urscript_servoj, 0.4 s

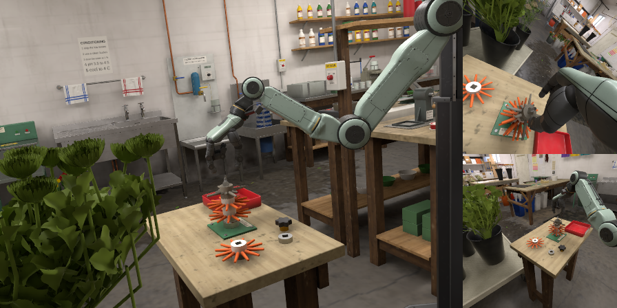R joints 36 35 91 11 -91 -14, 657 -345 215, -1 1 -100, 95 -30 -1, 37, tips 19 18 149, 20 94 150, 8 53 89, -14 49 80. Torso joints 674. Camera 1179 721 508, -45 -87 -21, -87 48 -12
servoj([0.6238, 0.6041, 1.5962, 0.1902, -1.5858, -0.2521])
rq_move(174)
set_thumb([0.019, 0.018, 0.149])
set_index([0.020, 0.094, 0.150])
set_middle([0.008, 0.053, 0.089])
set_ring([-0.014, 0.049, 0.080])
set_torso([0.674])

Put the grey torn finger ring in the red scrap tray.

servoj([0.6320, 0.5586, 1.5141, 0.1939, -1.4516, -0.2843])
rq_move(173)
set_thumb([0.019, 0.017, 0.149])
set_middle([0.008, 0.053, 0.090])
set_ring([-0.014, 0.049, 0.079])
